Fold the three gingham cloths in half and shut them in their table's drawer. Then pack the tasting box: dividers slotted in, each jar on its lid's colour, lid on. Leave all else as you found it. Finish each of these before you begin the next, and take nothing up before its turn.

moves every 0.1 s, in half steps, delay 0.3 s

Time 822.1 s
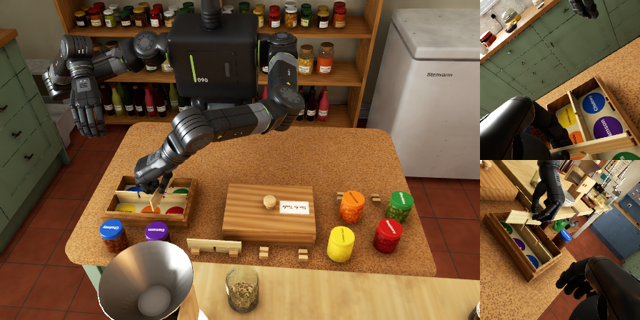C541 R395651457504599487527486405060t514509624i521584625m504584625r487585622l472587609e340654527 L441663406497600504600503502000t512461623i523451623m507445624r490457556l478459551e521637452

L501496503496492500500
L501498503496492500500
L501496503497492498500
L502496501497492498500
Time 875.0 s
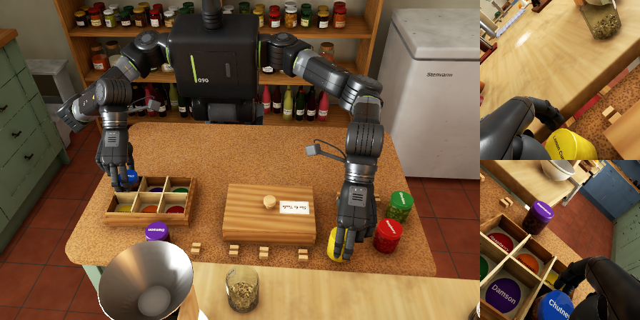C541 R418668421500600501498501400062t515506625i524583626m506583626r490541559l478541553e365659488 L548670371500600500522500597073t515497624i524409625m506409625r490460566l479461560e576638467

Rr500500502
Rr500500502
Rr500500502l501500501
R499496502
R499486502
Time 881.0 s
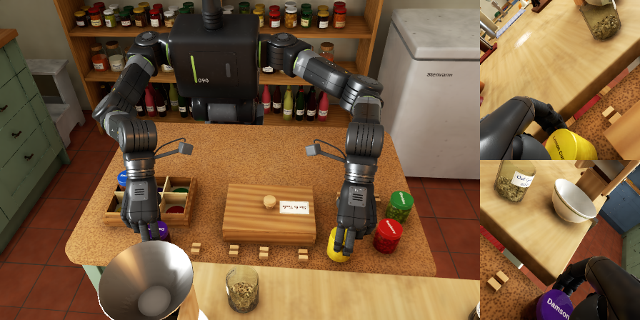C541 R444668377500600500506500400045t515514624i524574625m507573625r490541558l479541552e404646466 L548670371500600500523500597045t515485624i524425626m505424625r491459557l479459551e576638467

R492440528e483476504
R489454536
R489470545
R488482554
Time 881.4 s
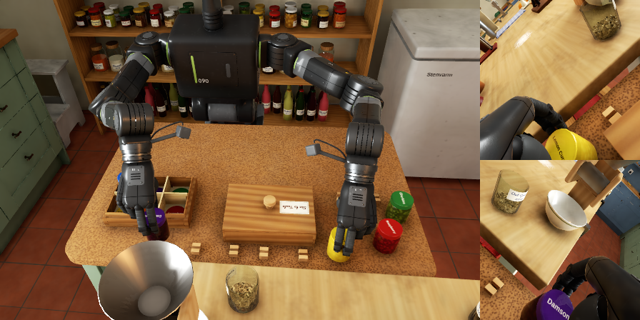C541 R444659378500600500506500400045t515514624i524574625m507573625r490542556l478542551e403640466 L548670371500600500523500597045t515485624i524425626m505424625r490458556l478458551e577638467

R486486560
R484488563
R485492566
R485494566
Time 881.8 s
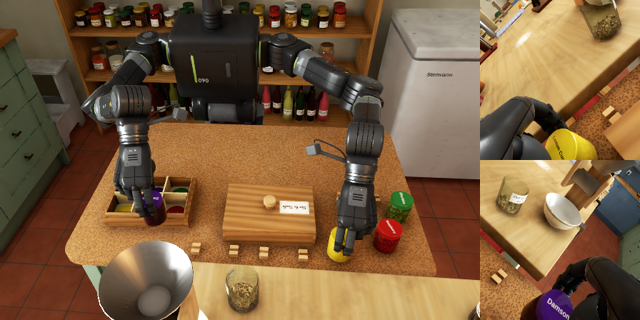C541 R442653387500600499506499400045t515514624i524574625m507573625r490542556l478542551e398640467 L548670371500600500522500597045t515485624i524425626m505424625r490457556l478458551e577638467

R485496566
R484498563
R485500561e462514519 Lt501467491m501515495
R485502561
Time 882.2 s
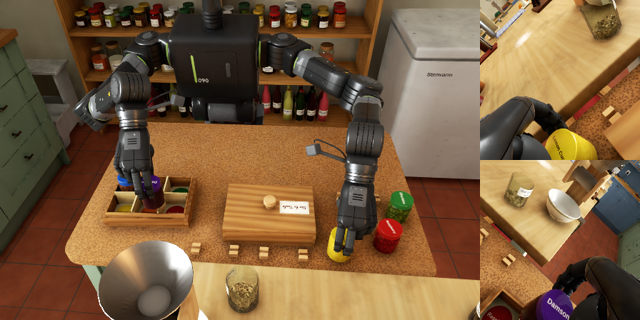C541 R439652399500600499506499400045t515514624i524574625m507573625r490542556l478542551e390645470 L548670371500600500522500597045t515485624i524425626m505424625r490457556l478458551e576638467

R485502561
R486506560
R487508551
R490512539e473510516
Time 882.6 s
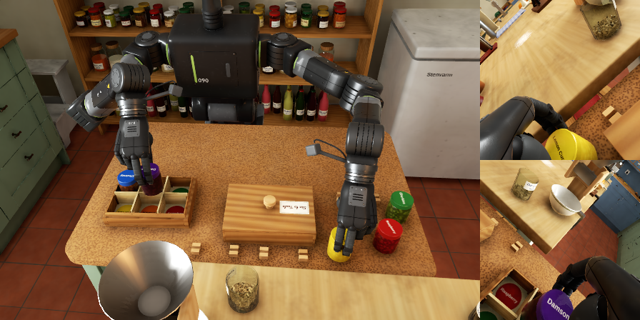C541 R436652410500600499505499400045t515514624i524574625m507573625r490542556l478542551e382648473 L548670371500600500522500597045t514485624i524425626m506424625r490457556l478458551e576638467

R494512525e478502512
R497506512
hold
hold
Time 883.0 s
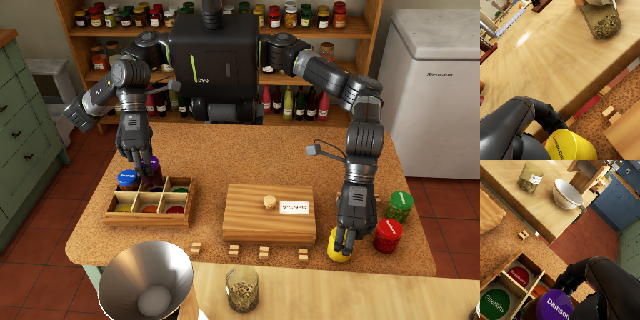C541 R434655419500600499506499400045t515514624i524574625m507573625r490542556l478542551e377651477 L548670371500600500522500597045t514485624i524425626m506424625r490457556l478458551e576638467

hold
R496498502
R494502501 Lt503467491
R494506501
R497508501
R499510502
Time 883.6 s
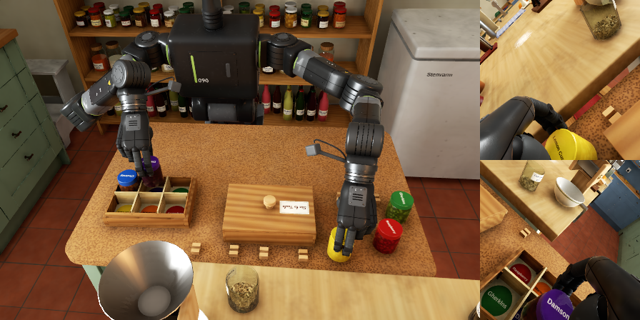C541 R434655420500600500506500400045t515514624i524574625m507573625r490542556l478542551e376651477 L548670371500600500522500597045t514485624i524425625m506424625r490457556l478458551e576638467

R499510502
R498510503
R498510503
R498510503 Lt504467491
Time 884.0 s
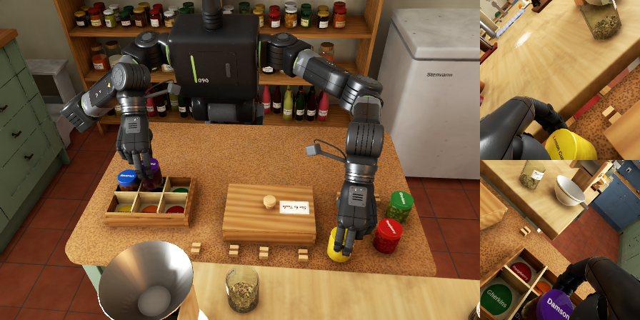C541 R434657420500600500506500400045t515514624i524574625m507573625r490542556l478542551e375652478 L548670371500600500522500597045t514485624i524425625m506424625r490457556l478458551e576638467

R499510502
R499510502
R499510502
R498510503
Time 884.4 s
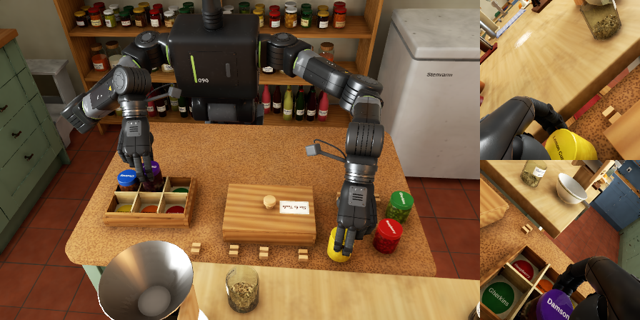C541 R434660420500600500506500400045t515514624i524574625m507573625r490542556l478542551e375653479 L548670371500600500522500597045t514485624i524425625m506424625r490457556l478458551e576638467

R498510503
R498510503
R499508502
R499508502
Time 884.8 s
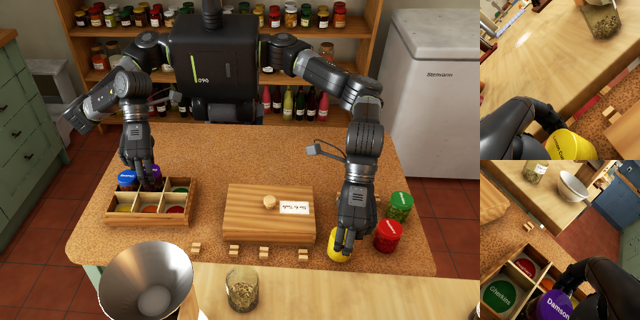C541 R434662420500600500506500400045t515514624i524574625m507573625r490542556l478542551e374655479 L548670371500600500522500597045t514485624i524425625m506424625r490457556l478458551e576638467

R499510502
R498512503
R498510503
R499508502
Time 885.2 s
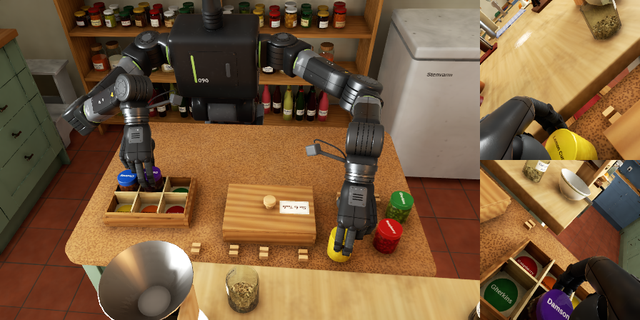C541 R434664420500600500506500400045t515514624i524574625m507573625r490542556l478542551e374656480 L548670371500600500522500597045t514485624i524425625m506424625r490457556l478458551e576638467

R499504502
R499504502
R498502503
R498504503
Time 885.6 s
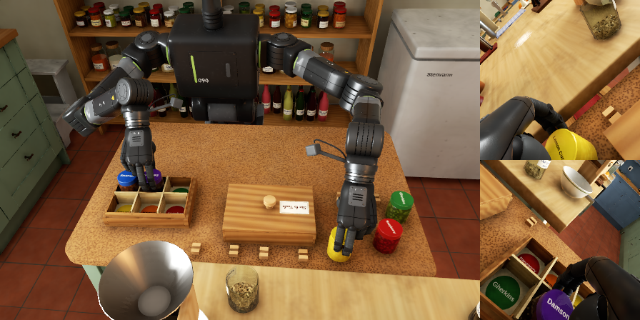C541 R434667420500600500506500400045t515514624i524574625m507573625r490542556l478542551e374658481 L548670371500600500522500597045t515485624i524425625m506424625r490457556l478458551e576638467

R498506503
R499496502
hold
hold
hold
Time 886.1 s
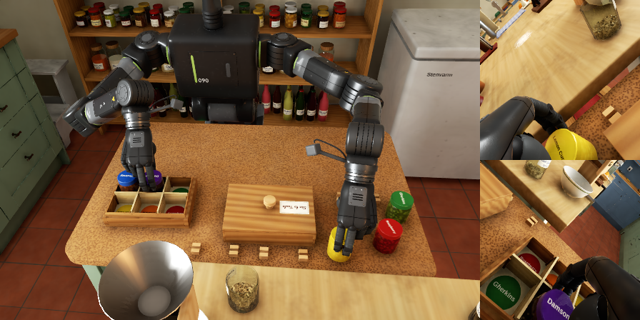C541 R434668420500600499506499400045t515514624i524574625m507573625r490542556l478542551e373658481 L548670371500600500522500597045t515485624i524425626m506424625r490457556l478458551e576638467

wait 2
R498498503t502521497i499491498m499489497r500501500
Rt500504500i500498500m500498500r500501500 Lt504467491
Rt500499500i500501500m500501500r500499500
Rt500499500i500501500m501501500r500499500
Rt500499500i500502500m500502500
Rt500498500i500502500m500502500
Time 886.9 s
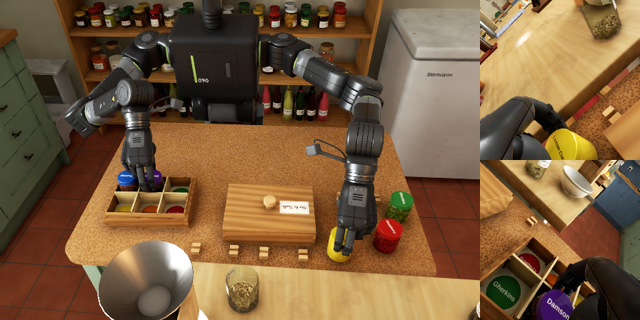C541 R434668420500600500506500400048t515512625i524575626m506574626r490542556l478542551e374658481 L548670371500600500522500597045t515485624i524425625m506424625r490457556l478458551e576638467

Rt500494500i500507500m500509500r500499502l500499502
Ri500508500m500510500r500499506l500499503
Rt500498500r500499505l501497504
Rt500501500m500503500l501498505
Rt500502500r500500502l500500503
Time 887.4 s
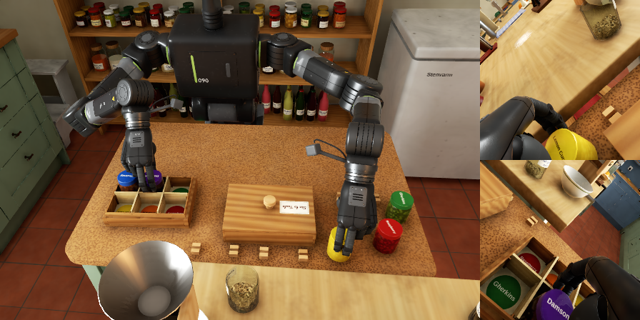C541 R434668420500600500506500400058t515508625i524581626m507581626r490541557l478541552e374658481 L548670371500600500522500597045t515485624i524425625m506424625r490457556l478458551e576638467

Rr500500502l500500503
Rr500500502
Rr500500502
Rr500500502l501500502
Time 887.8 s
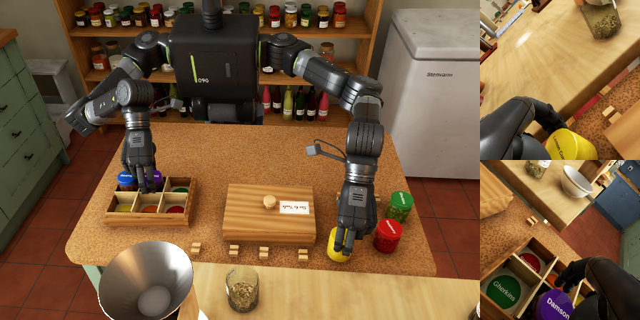C541 R434668420500600500506500400063t515508625i524585626m507586626r490540563l478540557e374658481 L548670371500600500522500597045t515485624i524425625m506424625r490457556l478458551e576638467

Rr500500502
R499484502l500500501 L498484503
R499466502 L498466503
R498446503498498499500 L496442502
R493438507 L491426504
R479442522498496499500 L470422510500502500500
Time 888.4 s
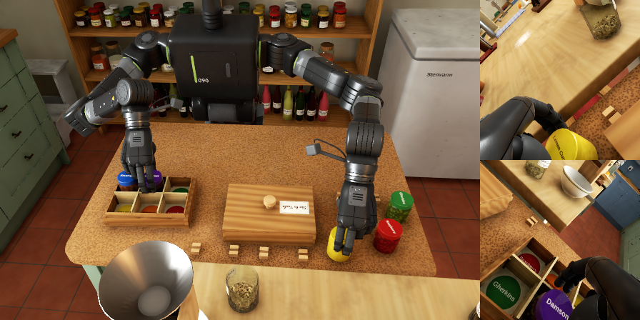C541 R434667420500600500506500400063t515508625i524585626m507586626r490540566l479539560e374658481 L548669371500600500522500597045t516485624i524425625m506424625r490457556l478458551e576638467

R465454537498494499500e465474518 L450426516500504500500
R454468547496492500500e439474537 L433444520500508500500
R449478551494490499500e435482547 L426458520498508499500
R450486554494486499500e438498553 L425472522500510500500
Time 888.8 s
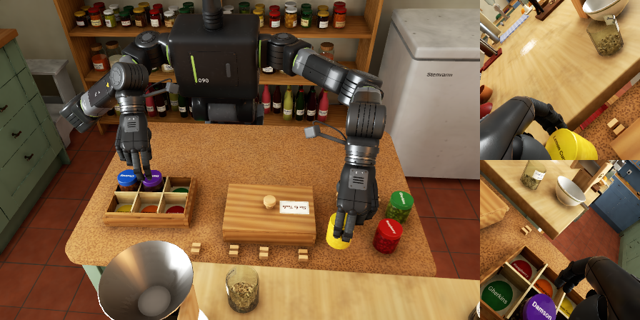C541 R432656422500600499507499400063t515508625i524585626m507586626r490540566l478539560e374653479 L545657372500600500523500597045t516485624i524425625m506424625r490457556l478458551e574633466

R449488555493484496500 L423478521500510500500t502467492m499515495
R445490558492482497500 L420480523500512500500
R444492559492482497500 L416484525500512500500
R448492557492482497500 L413486526500514500500
